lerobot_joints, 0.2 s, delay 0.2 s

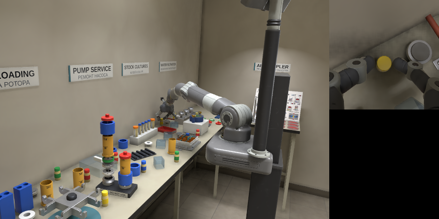R joints 34 76 -40 39 46 48 44, 717 -649 66, 46 -36 -81, -58 -81 3, 27, tips 0 -27 176, 30 125 156, 0 24 178, -30 125 157. Torso joints 696. Base. Camera -73 1228 595, 37 -90 -22, -92 -39 3
{"j1.pos": 33.5, "j2.pos": 75.8, "j3.pos": -40.2, "j4.pos": 38.9, "j5.pos": 46.1, "j6.pos": 48.0, "j7.pos": 43.7, "grip.pos": 18, "thumb_x.pos": 0.0, "thumb_y.pos": -26.5, "thumb_z.pos": 175.6, "index_x.pos": 30.3, "index_y.pos": 125.2, "index_z.pos": 156.4, "middle_x.pos": 0.0, "middle_y.pos": 24.1, "middle_z.pos": 177.8, "ring_x.pos": -30.3, "ring_y.pos": 124.7, "ring_z.pos": 156.8, "t1.pos": 696.0, "forward.pos": 0.0, "left.pos": 0.0, "turn_left.pos": 0.0}

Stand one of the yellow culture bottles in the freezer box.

{"j1.pos": 33.5, "j2.pos": 75.7, "j3.pos": -40.2, "j4.pos": 38.9, "j5.pos": 46.1, "j6.pos": 48.0, "j7.pos": 43.7, "grip.pos": 13, "thumb_x.pos": 0.0, "thumb_y.pos": -21.9, "thumb_z.pos": 175.5, "index_x.pos": 30.3, "index_y.pos": 124.2, "index_z.pos": 156.4, "middle_x.pos": 0.0, "middle_y.pos": 19.9, "middle_z.pos": 178.0, "ring_x.pos": -30.3, "ring_y.pos": 124.7, "ring_z.pos": 157.8, "t1.pos": 696.0, "forward.pos": 0.0, "left.pos": 0.0, "turn_left.pos": 0.0}
